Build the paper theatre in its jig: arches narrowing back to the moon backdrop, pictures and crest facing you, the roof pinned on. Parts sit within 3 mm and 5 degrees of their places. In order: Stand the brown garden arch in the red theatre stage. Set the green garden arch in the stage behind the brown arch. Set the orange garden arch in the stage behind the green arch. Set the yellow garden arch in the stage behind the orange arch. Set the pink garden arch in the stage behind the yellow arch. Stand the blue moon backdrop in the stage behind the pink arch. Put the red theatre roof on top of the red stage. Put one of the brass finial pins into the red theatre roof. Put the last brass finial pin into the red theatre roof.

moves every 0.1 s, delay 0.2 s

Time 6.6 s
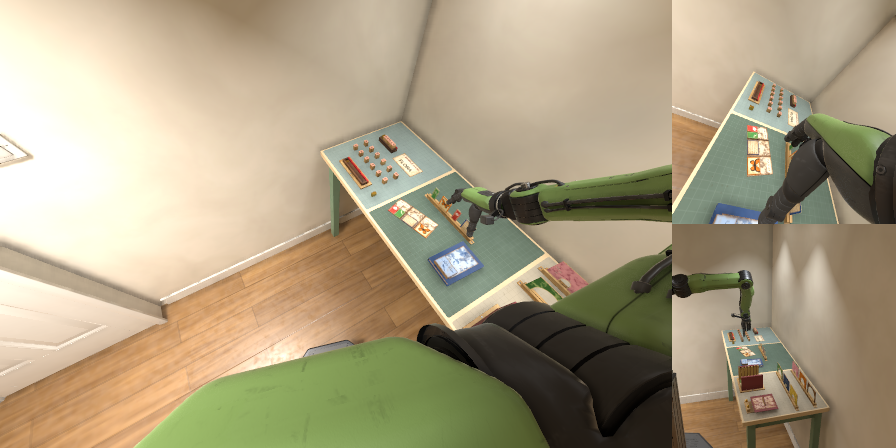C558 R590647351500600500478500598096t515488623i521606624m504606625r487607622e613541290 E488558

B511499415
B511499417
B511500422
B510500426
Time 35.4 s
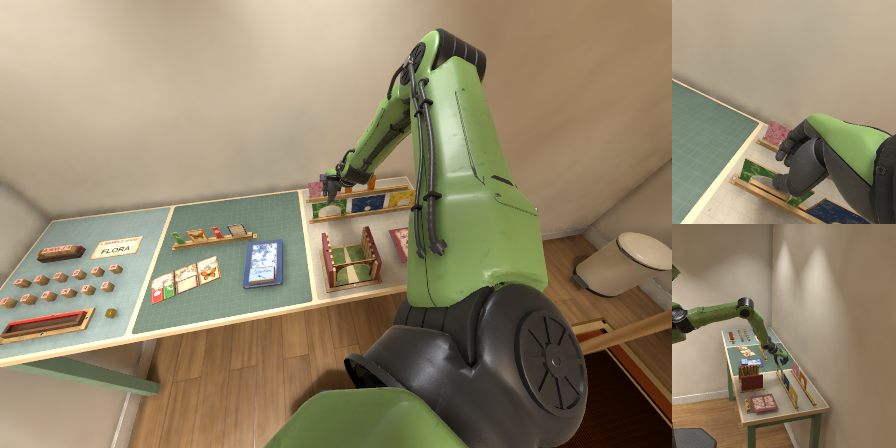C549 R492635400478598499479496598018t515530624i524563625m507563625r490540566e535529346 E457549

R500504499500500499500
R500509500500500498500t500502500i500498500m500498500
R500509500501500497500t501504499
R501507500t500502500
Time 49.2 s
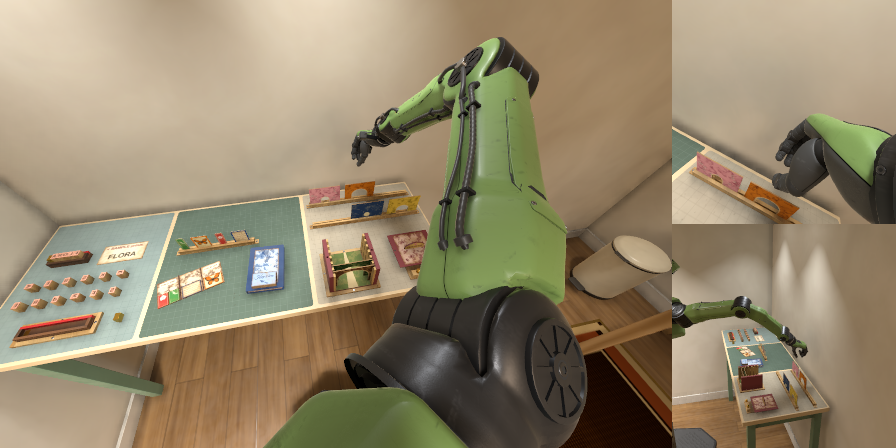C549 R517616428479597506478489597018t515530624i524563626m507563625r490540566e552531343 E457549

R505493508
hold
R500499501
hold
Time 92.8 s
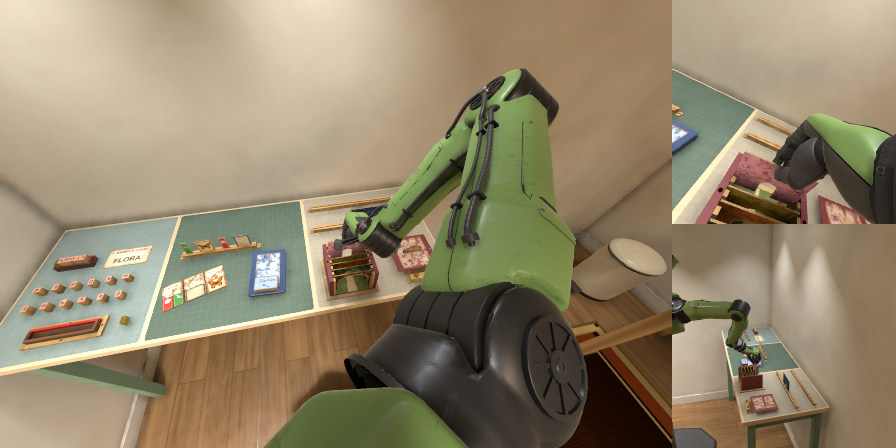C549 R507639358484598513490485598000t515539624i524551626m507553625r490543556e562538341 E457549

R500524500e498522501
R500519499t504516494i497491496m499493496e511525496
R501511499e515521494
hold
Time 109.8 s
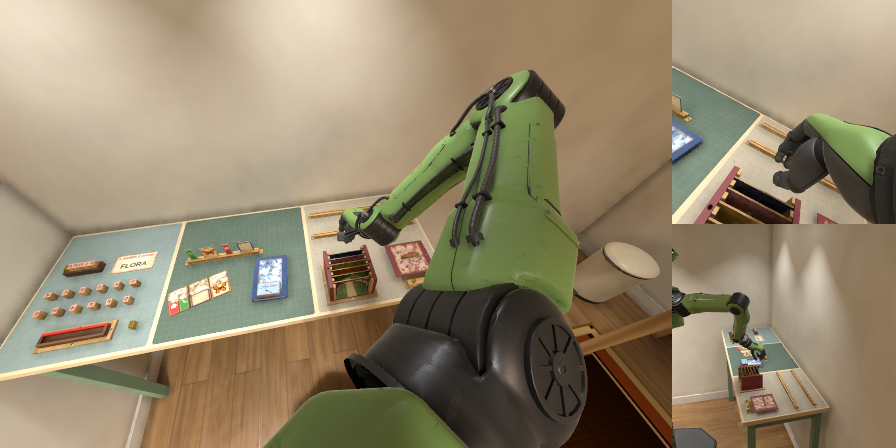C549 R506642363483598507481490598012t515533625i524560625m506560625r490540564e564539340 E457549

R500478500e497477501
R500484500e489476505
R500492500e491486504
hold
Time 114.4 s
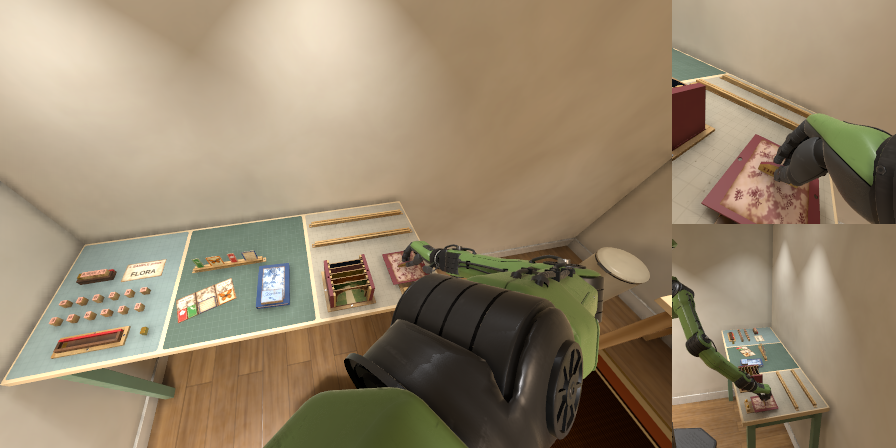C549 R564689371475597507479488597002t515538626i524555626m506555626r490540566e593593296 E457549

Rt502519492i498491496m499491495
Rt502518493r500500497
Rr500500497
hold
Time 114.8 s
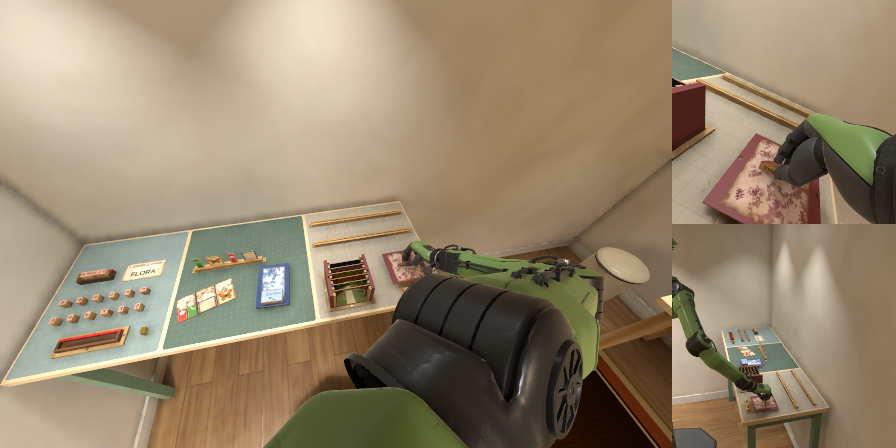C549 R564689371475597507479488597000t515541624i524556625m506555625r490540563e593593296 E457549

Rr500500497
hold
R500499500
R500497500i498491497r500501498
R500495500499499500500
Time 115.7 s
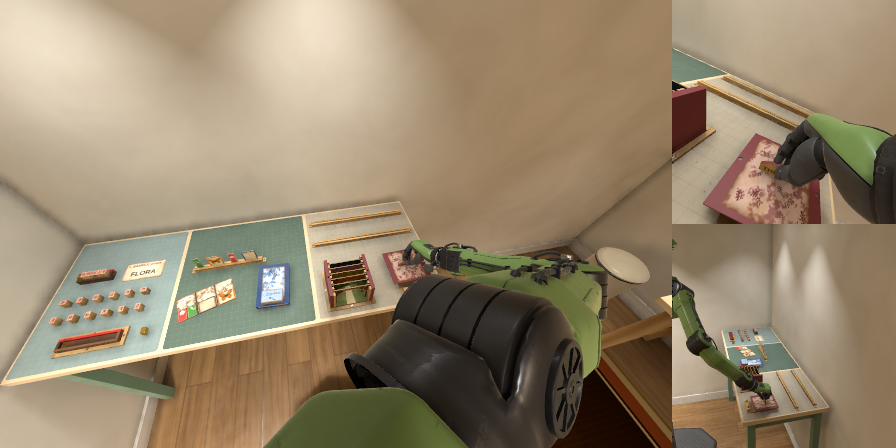C549 R564687371475597505478489597000t515540625i524555625m506555625r490541557e594591297 E457549

R472477513500498502500r500501499
R467473514
R463470514500498501500
R460469512
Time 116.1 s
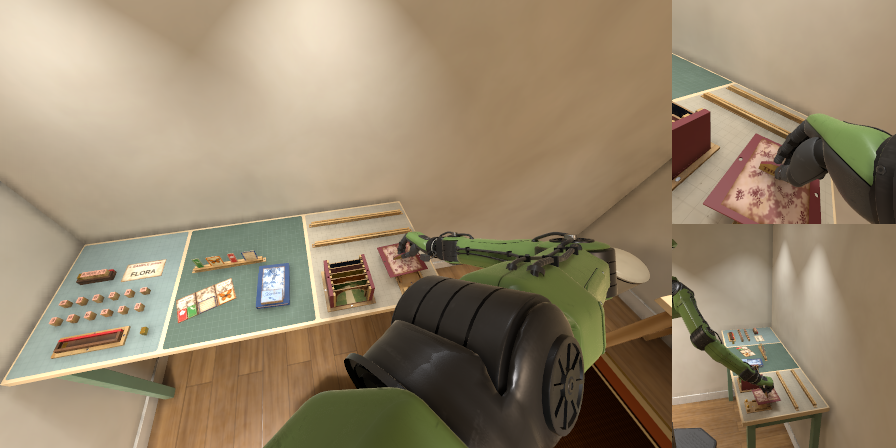C549 R557679375473596503474490596000t515540625i524555625m506555625r490542556e595583303 E457549

R457471507501499501500
R456474500
R455477490502501500500
R456481479502502499500
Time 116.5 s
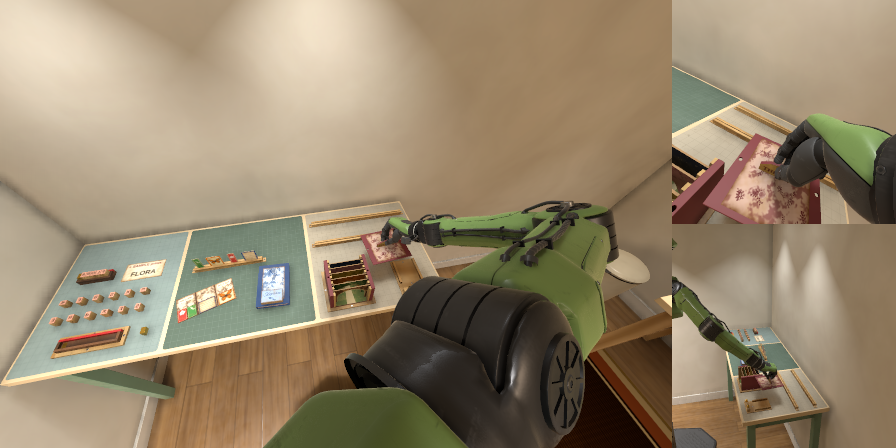C549 R540667379472596502473490596000t515540625i524555625m506555625r490543556e593574312 E457549

R459483470502502499500
R464484465501502499500
R468483461500503499500
R473482460500503499500
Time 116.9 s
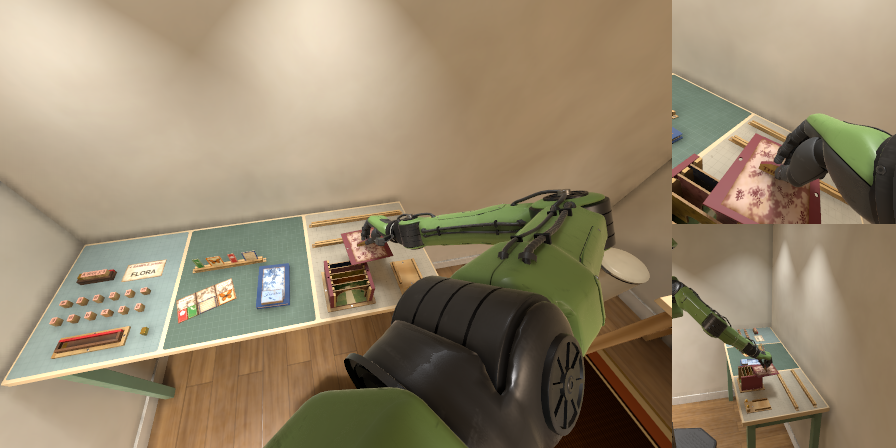C549 R522659371473596505475488596000t515540625i524555625m506555625r490543556e592571315 E457549

R480484466
R487487473499501500500
R492492483
R496495491
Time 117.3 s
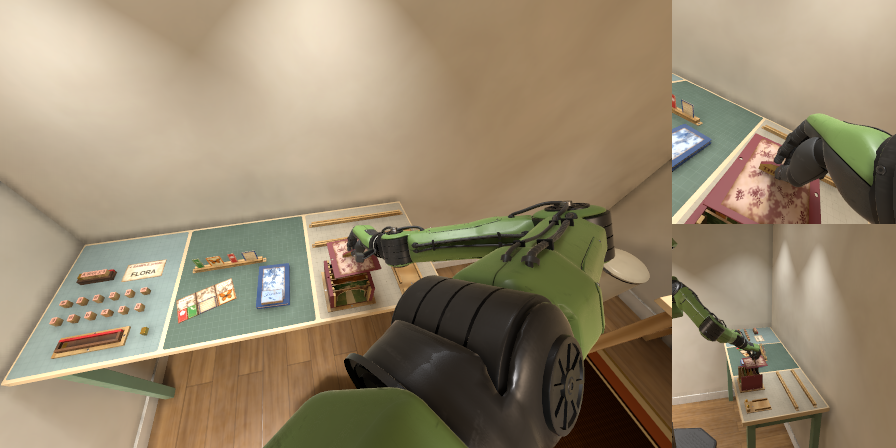C549 R511651356475597507478487597000t515540625i524555625m506555625r490543556e593575312 E457549

R498498496500501500500
hold
hold
hold
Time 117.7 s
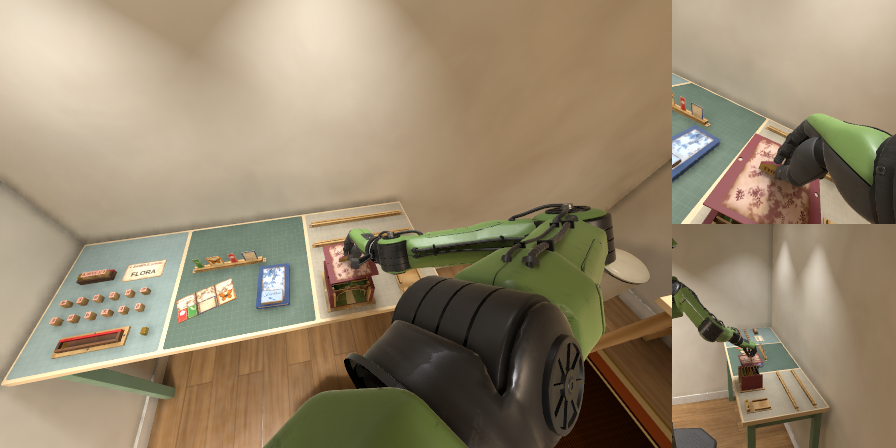C549 R508649351475597507479488597000t515540625i524555625m506555625r490543556e593576311 E457549

R499500499
R498500497499500501500
hold
hold
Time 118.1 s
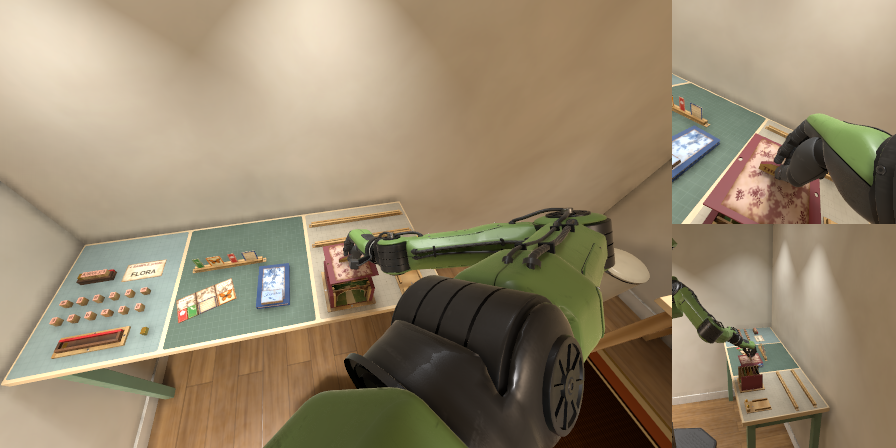C549 R508649350475597507479488597000t515540625i524555625m506555625r490543556e593577310 E457549

hold
R500501500
R500505500e500505501
R500512500e500512501
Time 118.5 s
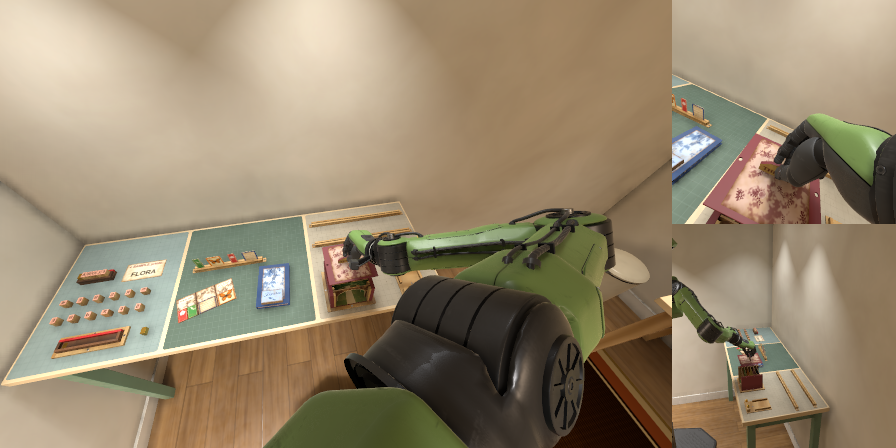C549 R508649350474596506480488597000t515540625i524555625m506555625r490543556e593577310 E457549

R500520500e500523497
R499525500e501534490
R499524500e501531493
R499521500e500523498
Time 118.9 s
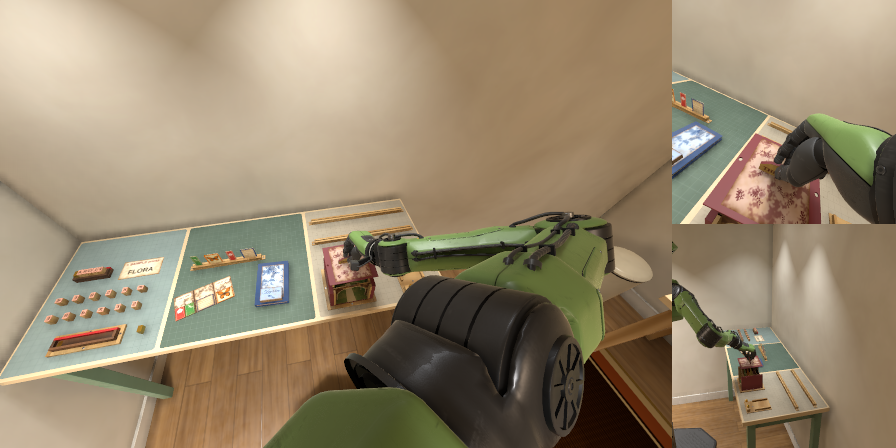C549 R508650350474596506480488597000t515540625i524555625m506555625r490543556e594577309 E457549

R499520500e500520501
R499521500e500520501
R500517500e499512508
R500509500e498502511
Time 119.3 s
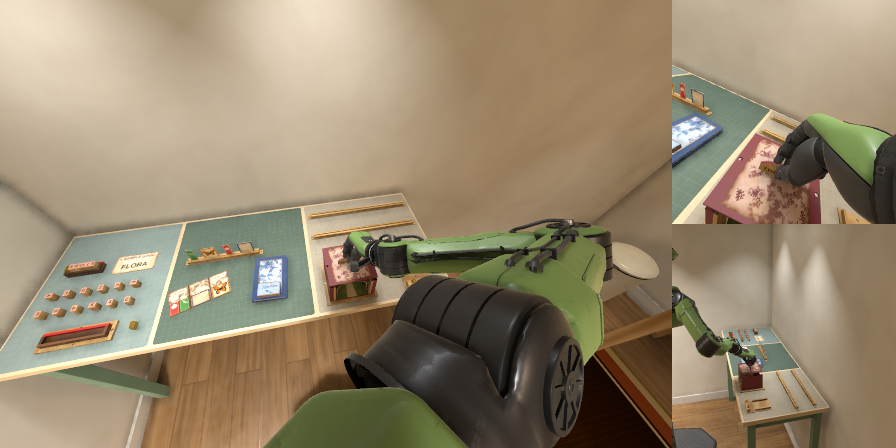C549 R508650350474596506480488597000t515540625i524555625m506555625r490543556e594579307 E457549

Re499498508
hold
hold
R500499500500501500500
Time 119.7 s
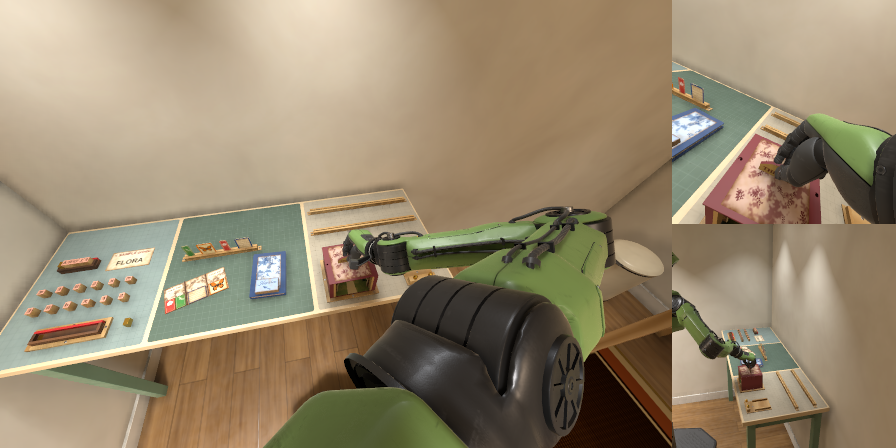C549 R508649350474596506480488597000t515540625i524555625m506555625r490543556e593576310 E457549

R500498500
R500498500500501500500
hold
R500501500i498490496
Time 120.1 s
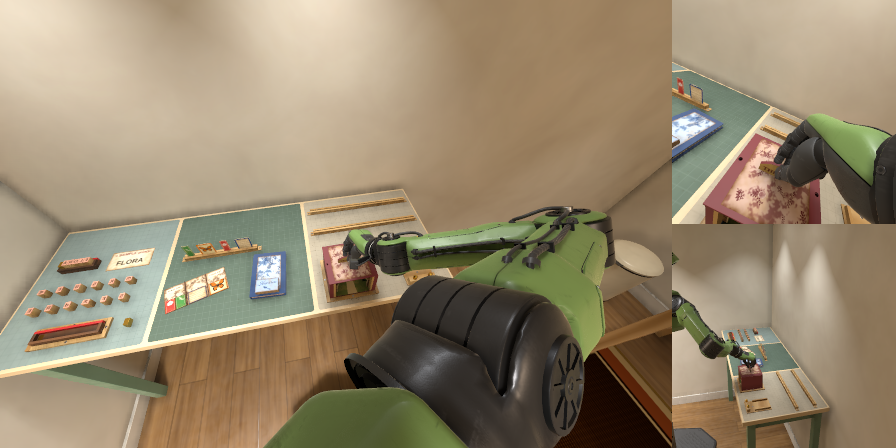C549 R508648350474596506481488597000t515540625i524555625m506555625r490543556e593576310 E457549

R500502500
hold
hold
hold
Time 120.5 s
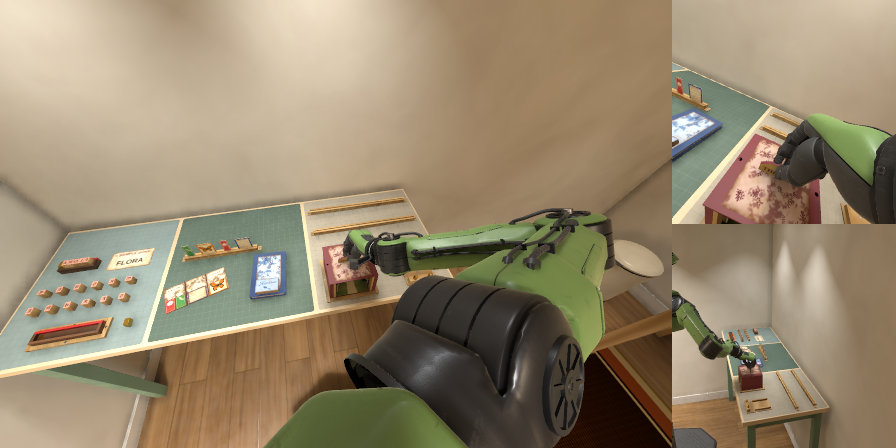C549 R508649350474596506481488597000t515540625i524555625m506555625r490543556e593577310 E457549

Rt501509497i499495498m500495498
Rt501500500i500500501m500499500
Rt500499500i500502500m500502500
Rt500498500i500503500m500503500
Rt500497499i500504499m500504499
Rt500492500i500507500m500506500r500499503
Rt500493500i500504500m500504500r500499505
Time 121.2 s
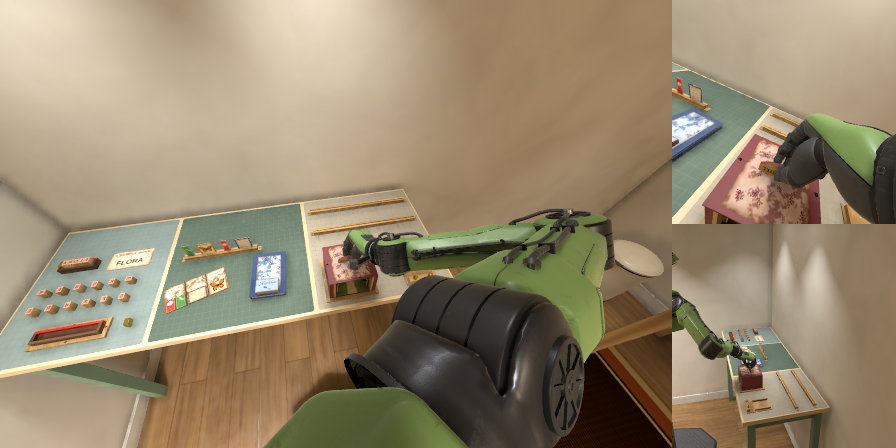C549 R508649350474596506481488597005t515538625i524558626m507558625r490543556e593577310 E457549

Rt500496500r500499505
Rr500499506
Rr500499505
Rr500499504
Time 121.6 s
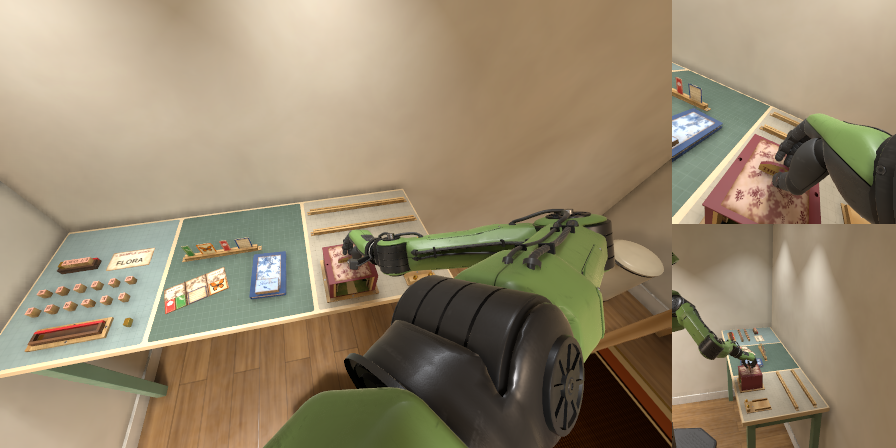C549 R508649350474596506481488597016t515531625i524562625m507562625r490542560e593577310 E457549

hold
Rr500500501
Rr500500501
hold
R500499500
R500494500e500496499
R500487500e500490498
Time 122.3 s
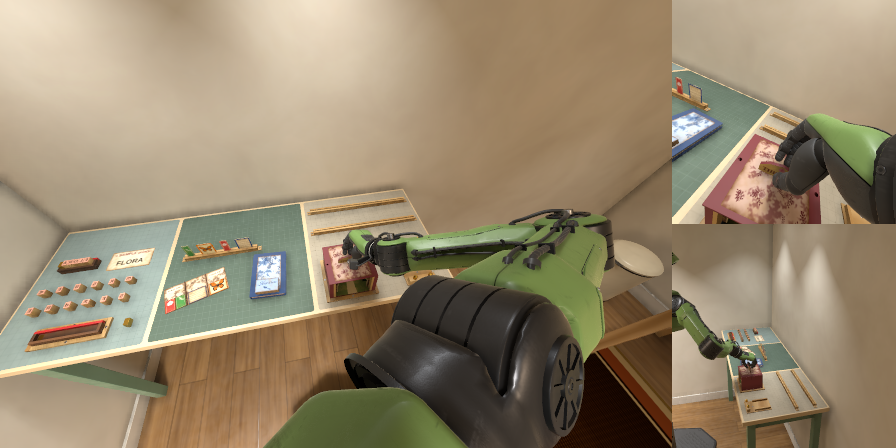C549 R508649350474596506481488597016t515532624i524562625m507562625r490540566e593577310 E457549

R500481500e500483498
R500476499e499475503
R500472499e498466509
R500471500e497465510
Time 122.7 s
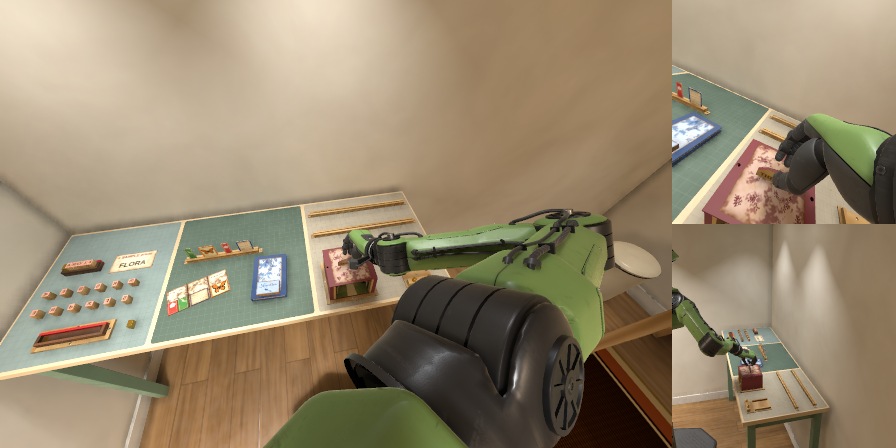C549 R508649350474596507481488597016t515532624i524562625m507562625r490540566e593577310 E457549

R500475500e499473504
R500476500e500477501
R500477500e500480498
R500477500e500478500
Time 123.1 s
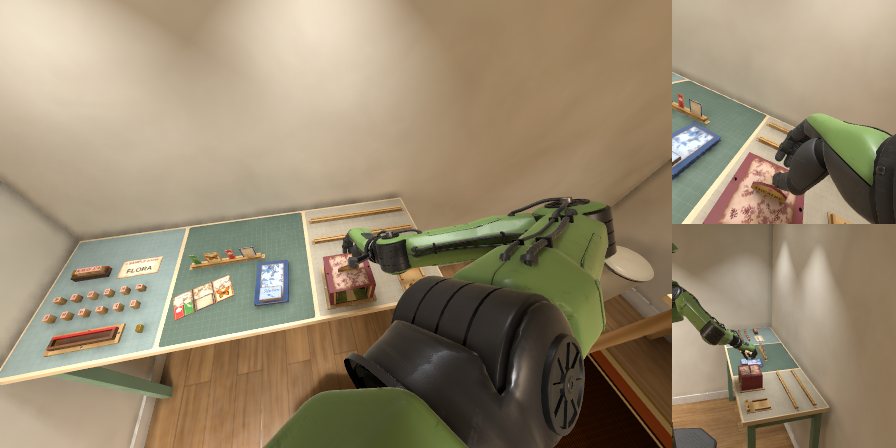C549 R508647350475597506481489598016t515532624i524562625m507562625r490540566e593574313 E457549

R500477500e500478500
R500477500e500478500
R500476499e500477501
R500477499e500478500
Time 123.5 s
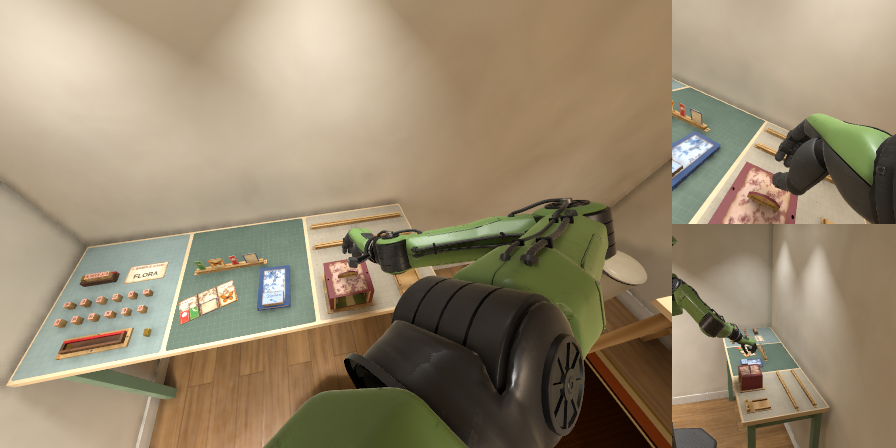C549 R508647350474596506481489598016t515532624i524562625m507562625r490540566e593574313 E457549

R500479500e501482496
R501484500e503493488
R500490500e502497490
R500496500
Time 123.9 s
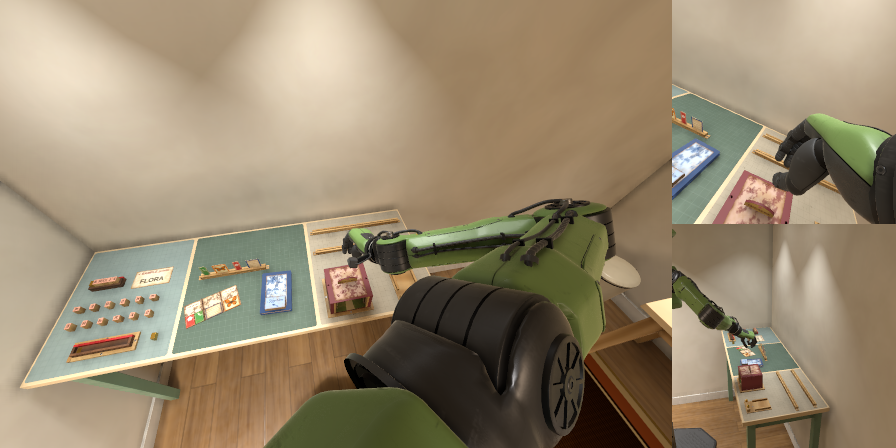C549 R508647350474596506481489598016t515532624i524562625m507562625r490540566e593574312 E457549

hold
hold
hold
hold
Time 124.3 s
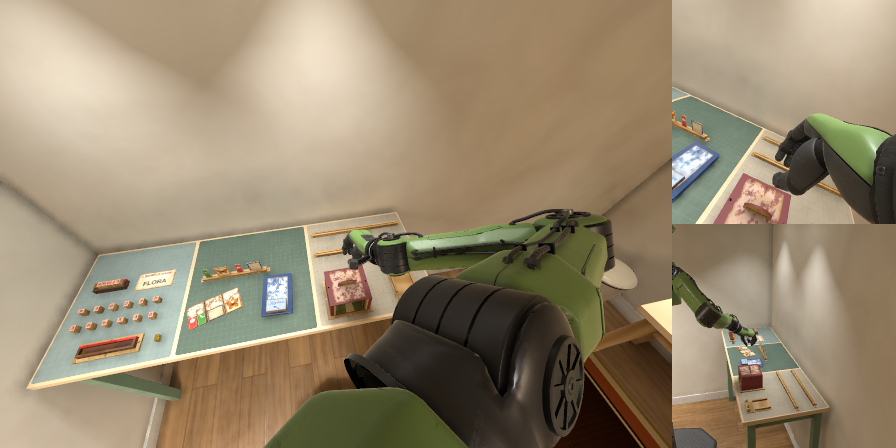C549 R508649350474596506481488597016t515532624i524562625m507562625r490540566e593577310 E457549

Rt500499500i500501500
Rt500493501i500509502m499496497
Rt500479503i498524503m498484482
Rt500466501i494535500m499482465
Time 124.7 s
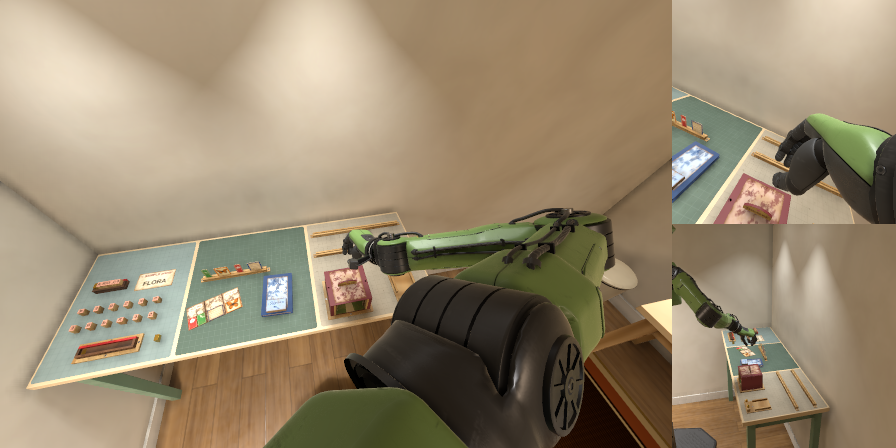C549 R508649350474596506481488597016t515531624i524562625m507562625r490540566e593577310 E457549

Rt500464497i494533496m502486459
Rt500475496i494521496m502496471
Ri496509497
Rm500500495
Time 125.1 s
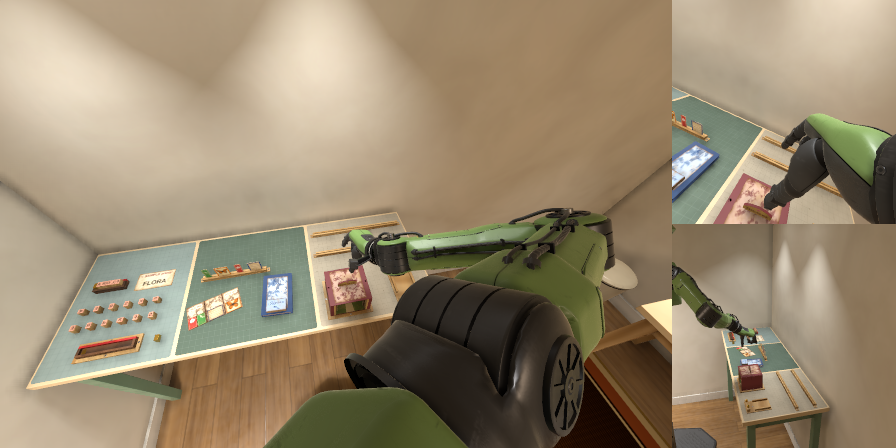C549 R508649350474596506481488597055t515500626i519596627m506543591r490540566e593577310 E457549

Rm500501496
R501502500500499499500t500505501i499495501
R504508501501497497500t500514502i499488501
R509515501501494495500t500516501i500488500
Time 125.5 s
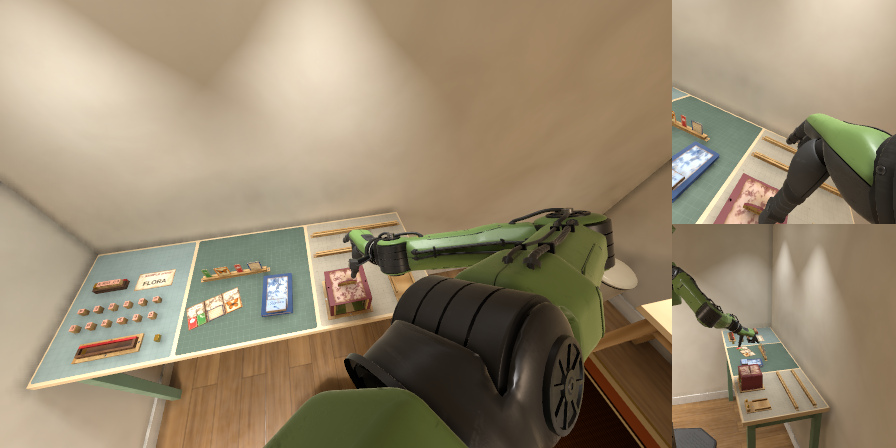C549 R508649350474596506481488597070t515488623i516603625m506543577r490540566e593577310 E457549

R514522502501491493500t500513500i500493499
R518529503502489491500t500510499i500492499
R521533503503487491500t500512500i500488500
R524534502503485490500t500514500i500488500
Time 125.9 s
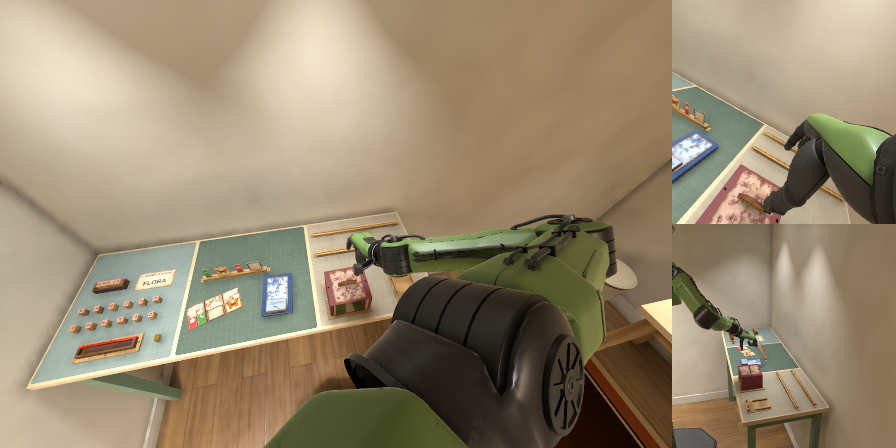C549 R512655350480598506472489595048t515504625i515590625m507544575r490540566e594579307 E457549

R526534500503485490500t500512500i500488500
R527533500504485490500t500509500i500488500
R529533499504485491500t500508500i500490500
R530532498505485491500t500503500i500495500
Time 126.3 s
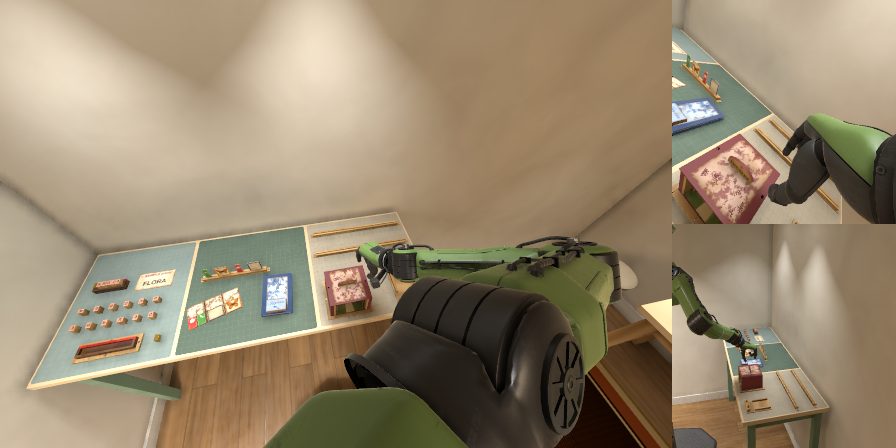C549 R522669351493599508452490587027t515518624i515577625m507544575r490540566e596585300 E457549

R530531497506486491500t500503500i500497500
R530530496506486491500t500501500i500497500
R531529495506486491500t501506499i501492499m500500498r500500499
R532529494507485491500t500501500i500499500m499500500r500499500
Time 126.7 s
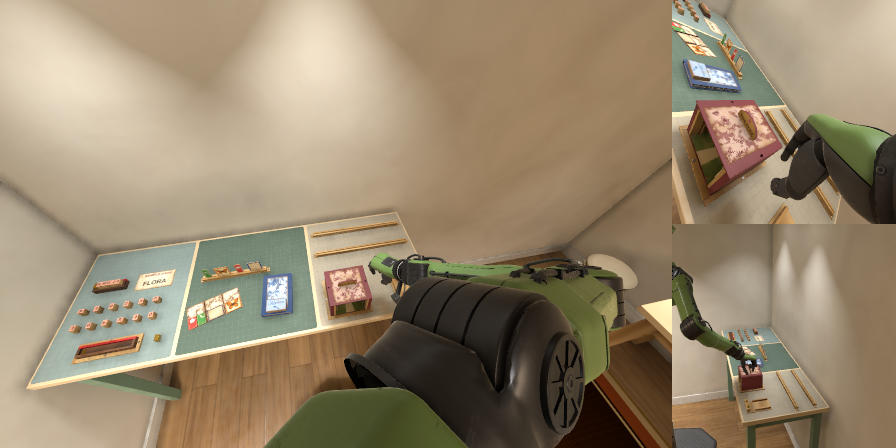C549 R535683351504599515433492573017t515524624i515568625m507544575r490540566e596591292 E457549

R532528493507486491500t500501500i500502500r500500501
R532526492507487491500m500500501r500500501
R529522492507488492500
R524518493506490493500
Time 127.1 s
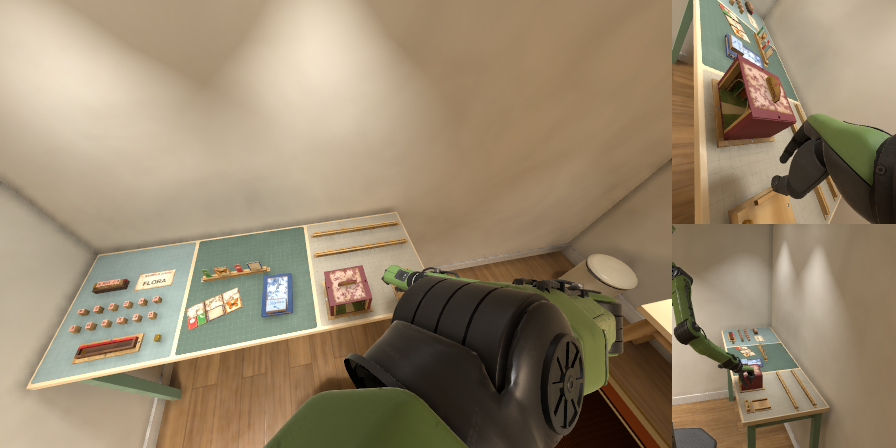C549 R549695349512596526418495557012t515527624i516565625m506544574r490540566e595597285 E457549

R517512495504493495500
R510507497503495496500
R505504498
R503502499
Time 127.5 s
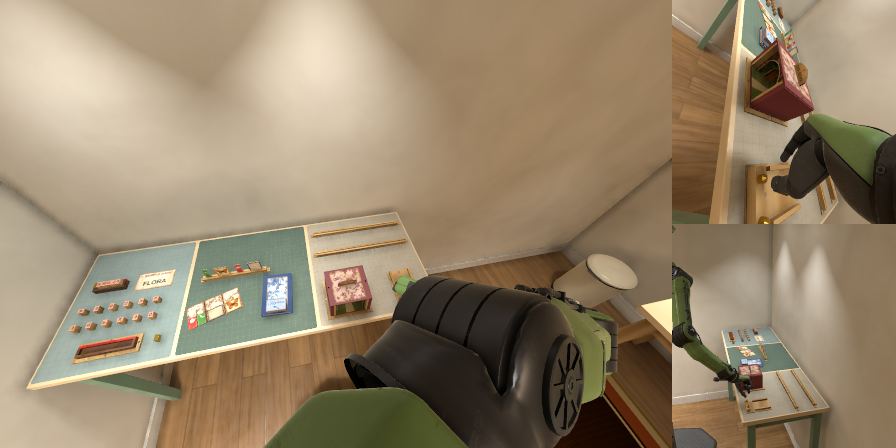C549 R560703347516592536410499544013t515527624i516567625m506544575r490540566e593601281 E457549

R502501500500500500500
hold
hold
hold
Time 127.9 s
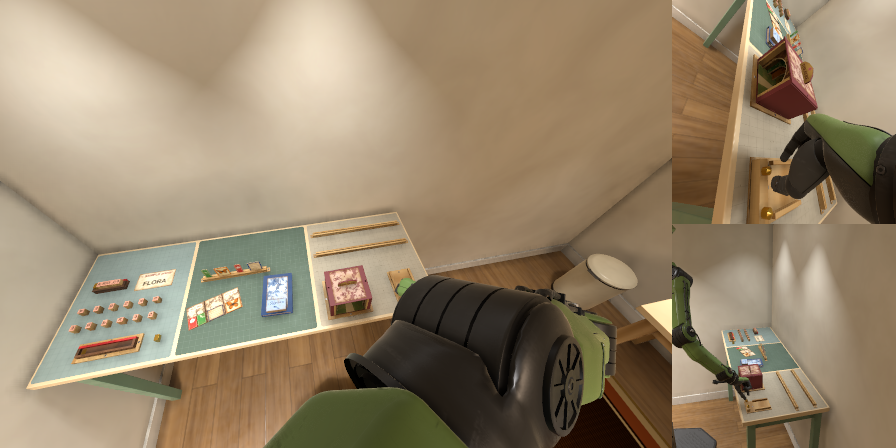C549 R562704347517591538409500542013t515527624i516567625m506544575r490540566e593601280 E457549

hold
R500507498500502500500
R500513498500505500500
R500514498500505500500
R500511500500504499500t500501500
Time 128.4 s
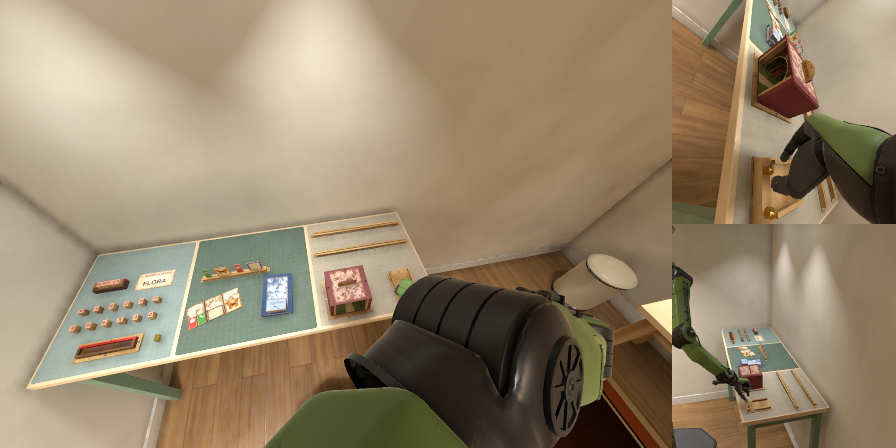C549 R562706346518591538410500544013t515527624i516567625m506544575r490540566e592602280 E457549

R500508500500503499500t500505499i500495499m500500499r500500499
Rt500502500i500498500
R500501500t500506499i500495499
Rt500501501i500499501
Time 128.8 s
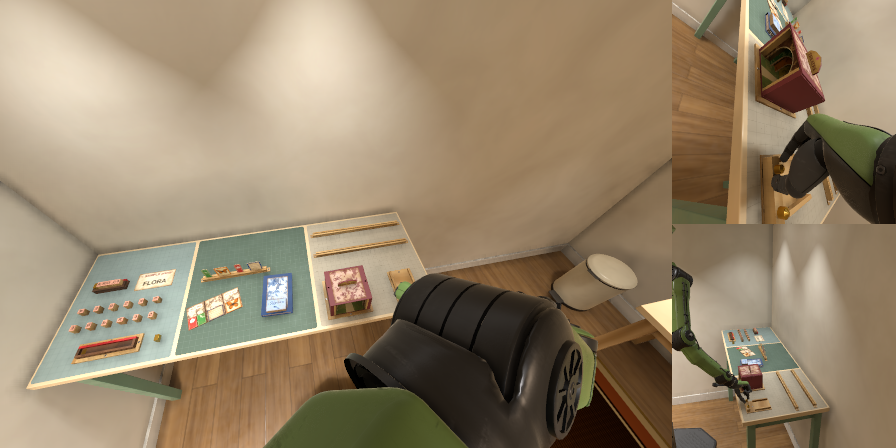C549 R562711346521591537412500548010t515529624i516564625m507544574r490540566e589607278 E457549

Rt500503500i500497500m500500501r500500501
Rt500502501i500497501
Rt500504500i501495500
Rt499504500i500495500
Rt500504499i501495499r500500499
Rt501511496i502490496m500500497r500500497
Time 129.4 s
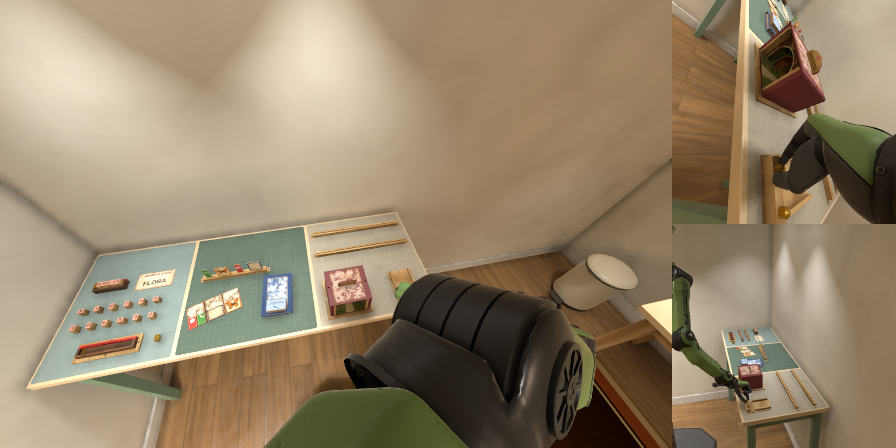C549 R562711346521591537413500548004t515533625i516560626m507544575r490540566e589608278 E457549

Rt502517494i503484493
Rt501512496i502487495m500500497r500500497
Rt501513496i502486495m500500497r500500497
Rt501514495i502484494m500500497r500500497
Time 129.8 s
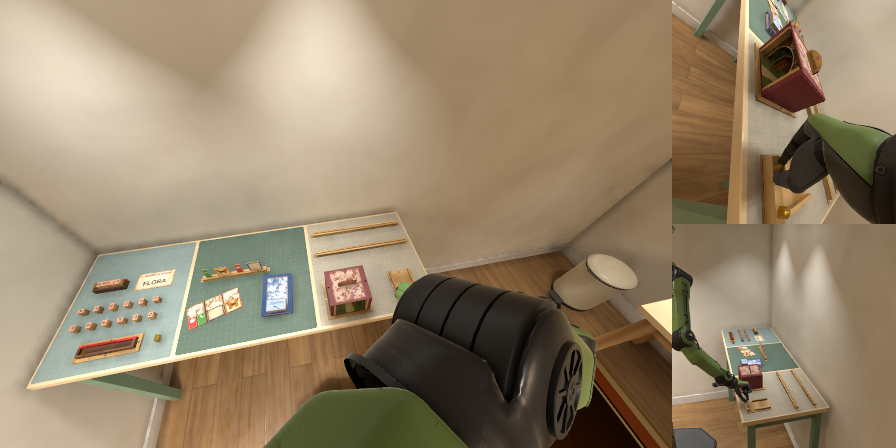C549 R562711346521590537413500549002t515535624i516559626m507544572r490540564e589607278 E457549

Rt501516494i503483493m500500497r500500497
Rm500500497r500500497
Rm500500497
R500499499t501515495m500500497r500501497
